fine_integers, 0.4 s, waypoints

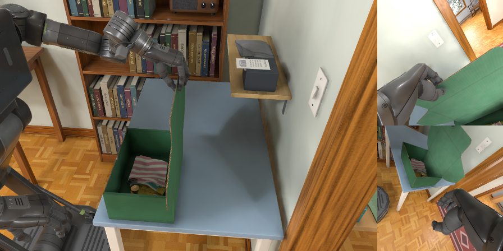R 316 -379 1035, 0 0 -100, 77 64 0, 44, tips 15 17 124, 21 76 125, 4 76 125, -13 77 121, -28 79 110. L 571 33 1164, 27 0 -96, -96 0 -27, 0, tips 15 -38 125, 20 -52 125, 5 -52 125, -13 -52 122, -28 -55 109. Base. Camera 653 -725 1623, -5 78 -62, 100 8 1
31589,-37937,103454,-13306,-28452,6,4379,1495,1736,12413,2101,7586,12508,377,7644,12528,-1282,7655,12139,-2786,7876,10969,57118,3258,116354,-20706,20791,-2813,0,1480,-3827,12452,2034,-5170,12454,458,-5204,12481,-1259,-5231,12176,-2792,-5482,10918,0,0,0

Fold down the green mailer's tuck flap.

31570,-37947,103452,-13309,-28458,-13,4371,1506,1714,12414,2098,7591,12506,381,7594,12456,-1280,7667,12140,-2782,7893,10967,55729,3239,116208,-19822,19852,-4281,18,1679,-5607,11770,1997,-4480,12165,473,-4825,12282,-1199,-4854,12004,-2678,-5201,10856,4,0,-2
